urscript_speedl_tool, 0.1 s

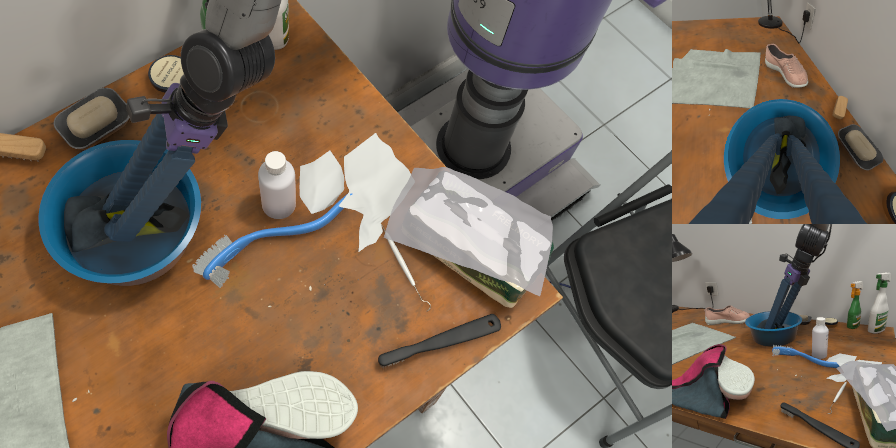R -308 1095 531, -49 86 -10, -21 0 98, 10. Camera 1153, 3 90 43, 100 -3 0

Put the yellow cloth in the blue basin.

speedl(in_tool([0.000, 0.000, 0.000, 0.00, 0.00, 0.00]), a=5)
rq_move(248)
